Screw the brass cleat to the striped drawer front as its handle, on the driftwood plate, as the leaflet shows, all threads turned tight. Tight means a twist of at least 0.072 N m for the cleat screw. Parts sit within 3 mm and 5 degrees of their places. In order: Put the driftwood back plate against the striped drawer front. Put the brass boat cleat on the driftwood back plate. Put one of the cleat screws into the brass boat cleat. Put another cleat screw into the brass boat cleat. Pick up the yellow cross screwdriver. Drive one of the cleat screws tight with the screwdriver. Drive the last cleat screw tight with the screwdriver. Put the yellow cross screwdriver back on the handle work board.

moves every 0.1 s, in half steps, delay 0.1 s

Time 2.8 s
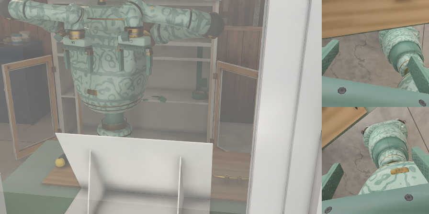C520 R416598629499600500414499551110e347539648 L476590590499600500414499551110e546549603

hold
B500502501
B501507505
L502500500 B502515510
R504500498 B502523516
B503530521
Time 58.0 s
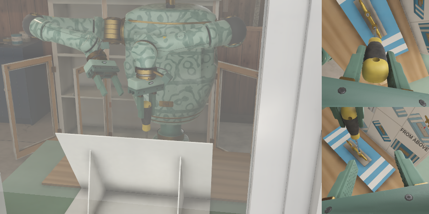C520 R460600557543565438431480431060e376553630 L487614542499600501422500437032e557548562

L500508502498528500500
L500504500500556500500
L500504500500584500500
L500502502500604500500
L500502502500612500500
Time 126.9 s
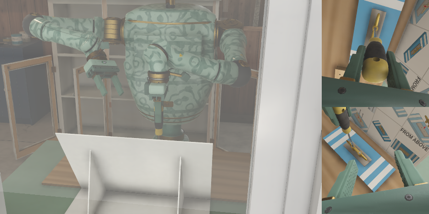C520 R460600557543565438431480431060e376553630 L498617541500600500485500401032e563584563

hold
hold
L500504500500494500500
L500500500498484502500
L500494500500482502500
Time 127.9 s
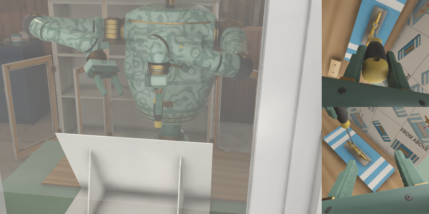C520 R460600557543565438431480431060e376553630 L497609541498600500505500400032e564577561

L488498501509416509500
L486502501509410507500
L486502501511410507500
L486502501513410507500
L486502501516410505500
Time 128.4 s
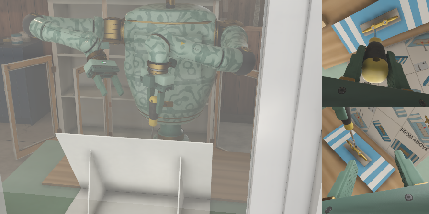C520 R460600557543565438431480431060e376553630 L494608541490599505573511433032e566572560

L486504501516410503500
L486504501518410502500
L486502501520410502500
L486502501522410502500
L486502501524412502500
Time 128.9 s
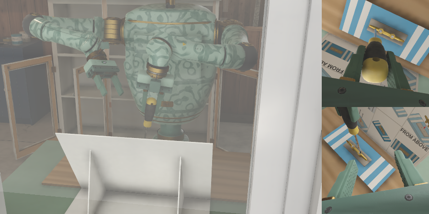C520 R460600557543565438431480431060e376553630 L490610541481598510598518511032e567569560

L486504501526412500500
L486502503526412498500
L486502503528414496500
L486502501530414497500
L486502501532414497500
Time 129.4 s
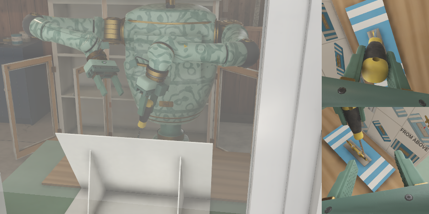C520 R460600557543565438431480431060e376553630 L486611541472595516559504581032e568566560

L486502501533414495500
L486502501535416493500
L484502503537416493500
L486502501537418493500
L486502501539418491500
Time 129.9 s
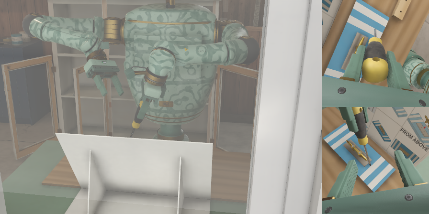C520 R460600557543565438431480431060e376553630 L481612541463591520485473595032e568563559

L486502501541418489500
L486502503543420490500
L486502501543420490500
L486500499545420488500
L486500501547422488500
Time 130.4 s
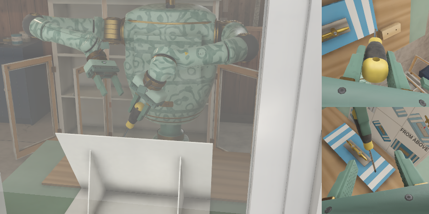C520 R460600557543565438431480431060e376553630 L478613541455586525426449544032e567561560

L486502501547424488500
L486502501549424486500e498508500
L486500501550426484500e498518500
L488502503547434486500e498522500
L490502501541444487500e498520500
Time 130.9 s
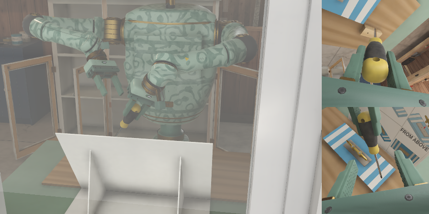C520 R460600557543565438431480431060e376553630 L474613541448580529416459464032e566562559

L492500501535454489500e502522502
L492500501527464492500e500518500
L496500500516478495500
hold
L500498502
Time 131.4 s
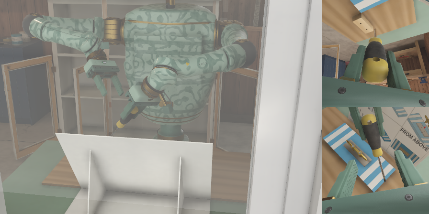C520 R460600557543565438431480431060e376553630 L472614541444577531431478431032e566566560

hold
hold
hold
R511518487498500502500
R524538472498500502496
R534552459
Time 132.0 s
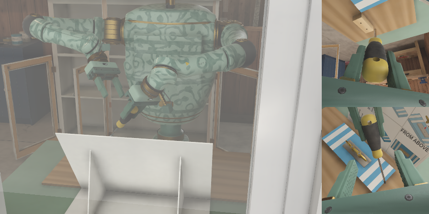C520 R461602555543565437431479431060e377553628 L472614541444577531431478431032e566566560

R536554455498500500500
R532550458
R527542464
R523534468498500500500
R520528472
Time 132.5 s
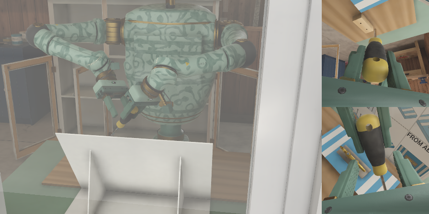C520 R469615544543565437431478431056e384560613 L472614541444577531431478431032e566566560

R511516483
hold
R500498502
R500498502500500500460
R500498502500500500460
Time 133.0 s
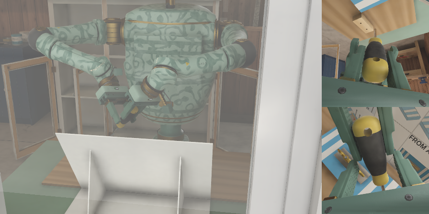C520 R471618541543565437431478431056e387563609 L472614541444577531431478431032e566566560

R500498500500500500460
R502498502500500500469
L500498500
hold
R502500502
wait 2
L500498500500498500524
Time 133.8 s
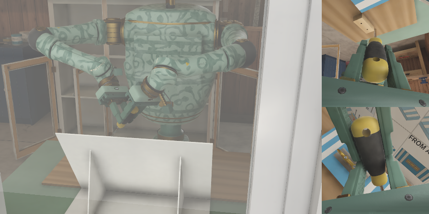C520 R471618541542565437431478431031e387563609 L472614541444577531431478431032e566566560

hold
hold
hold
L502498500
L512484495
L525464488
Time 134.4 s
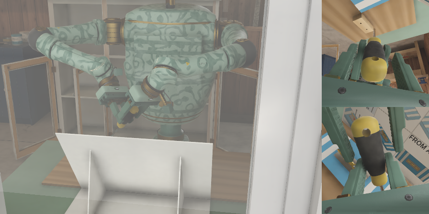C520 R471618541542565437431478431031e387563609 L472613541444577531431478431056e566566560

L540442479e528486500
R498500504502502500500 L556430473e536484501
R481508510510508499500 L577436470e548492502
R458520521522514498500 L591448471
R431534534537524495500 L596468478
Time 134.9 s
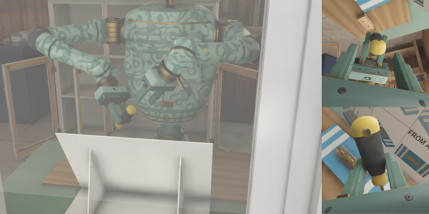C520 R468620542541568438428482433031e386563610 L487599534444577531432478431056e575562560

R410542543549534496500 L590480483
R395548551554542499500 L571490488
R391548553554546501500 L549494492
R389550555554550505500 L524498496
R389550557553552509500e486490527 L508498501
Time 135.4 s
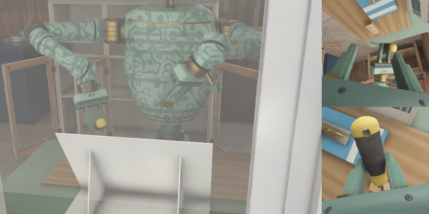C520 R441633556523591465407510465031e379559622 L505594530444577531432478431056e589561562

R387550557549554512500e493490517
R389548555545554516500
R402554548539548517500
R420562541533540517500
R447568528521526512500
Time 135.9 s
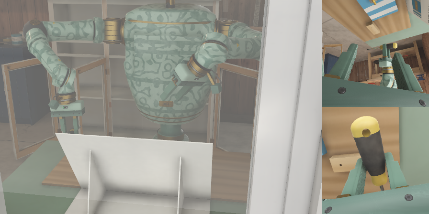C520 R417645568505600493400506508031e377559625 L506594530444577531431478431056e589561562

R473568516509514507500
R491556507
R498542504
R500524500
R500508500500500500500
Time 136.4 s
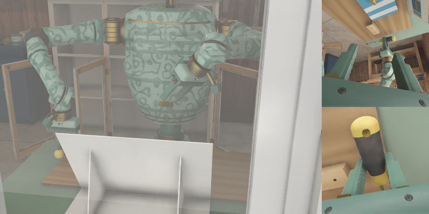C520 R411660571500600500402500518031e379565622 L506594530444577531431478431056e589561562

hold
hold
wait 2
R502496500
hold
hold
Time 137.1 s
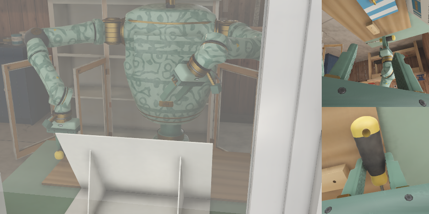C520 R412660570500600500402500518031e379566621 L506594530444577531431478431056e589561562

hold
R502512502
R502524502500500502500
R502526500
R502522500
R502518500
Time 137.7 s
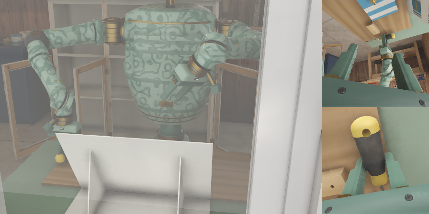C520 R412664571500600500402500518031e380567620 L506594530444577531431478431056e589561562

R500514502
hold
R500500500500502500519
hold
R502500502500500500500
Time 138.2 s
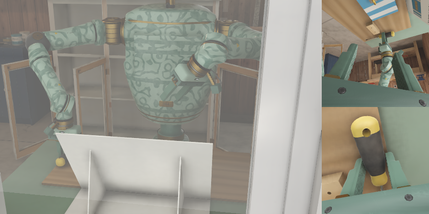C520 R412667570500600500402500518048e381569619 L506594530444577531431478431056e589561562

hold
hold
R500498500
hold
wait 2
R500476500
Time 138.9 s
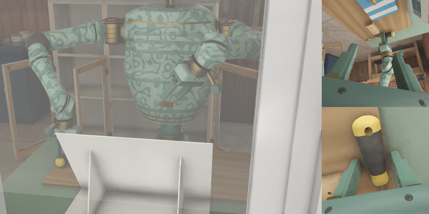C520 R412667570500600500402500518050e381569619 L506594530444577531431478431056e589561562

R500450500
R500420504
R501402512
R504398528
R507410541
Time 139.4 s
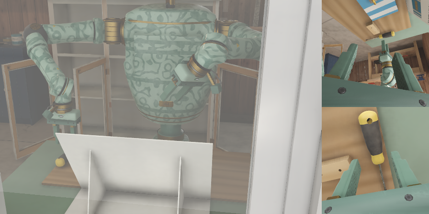C520 R412650572500600499402500518050e378562624 L506594530444577531431478431056e589561562

R504436543
R505460535
R502482520
R501494506
hold
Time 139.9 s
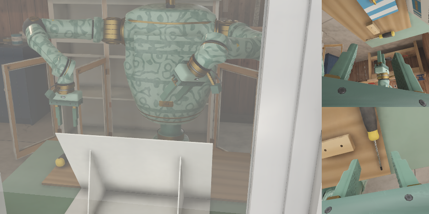C520 R413637580500600500402500518050e374557635 L506594530444577531431478431056e589561562

hold
hold
hold
hold
hold
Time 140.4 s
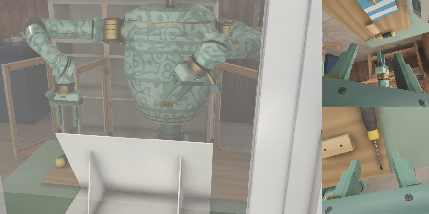C520 R414637580500600500402500518050e374557635 L506594530444577531431478431056e589561562

hold
hold
hold
hold
hold
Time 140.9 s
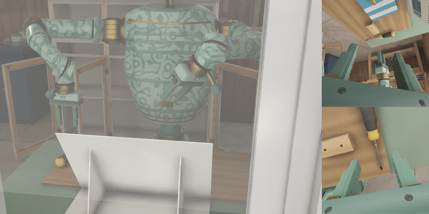C520 R414637580500600500402500518050e374557635 L506594530444577531431478431056e589561562

done
